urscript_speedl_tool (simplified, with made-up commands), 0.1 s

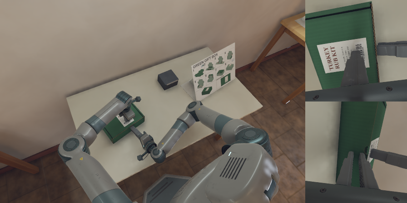R -79 1088 452, -58 37 72, -23 -93 29, 14. L -121 1056 502, -3 100 3, 62 4 -78, 0. Base. Camera 1149, 4 85 52, 100 -4 0

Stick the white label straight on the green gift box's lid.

right: speedl(in_tool([-0.001, -0.006, -0.043, 0.00, 0.00, 0.00]), a=5)
right: rq_move(227)
left: speedl(in_tool([-0.002, -0.007, -0.048, 0.00, 0.00, 0.00]), a=5)
left: rq_move(255)
set_base([0.000, 0.000, 0.00])
